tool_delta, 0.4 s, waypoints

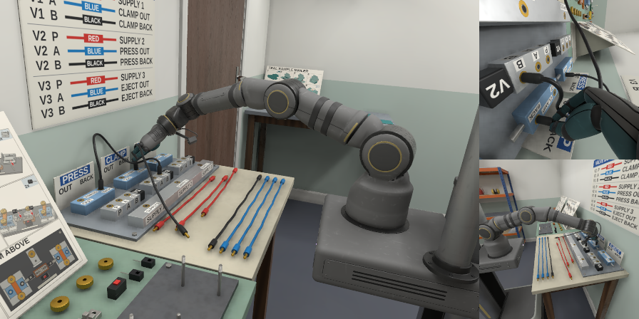R -275 335 963, -60 77 23, -36 0 -93, 0, tips 11 37 103, 14 51 105, 6 38 53. Base. Camera 402, 2 31 95, 100 -7 0

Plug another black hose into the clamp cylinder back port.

R497494469500505502508t502486501i499504500m500498507 B500500500
